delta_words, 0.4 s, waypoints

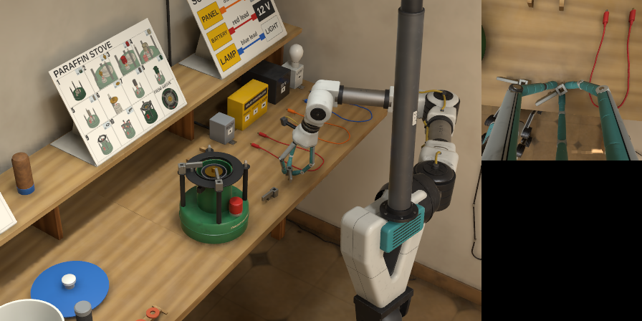R 187 1486 1966, -25 95 18, 83 11 55, 18, tips 0 -17 199, 12 7 199, -13 8 199. Base. Camera 1534, 1 59 80, 100 -2 0

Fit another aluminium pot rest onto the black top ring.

R left 100 up 91 near 44 ccw 3 tipright 3 close 15t500507498i494496498m508493497 B500500500
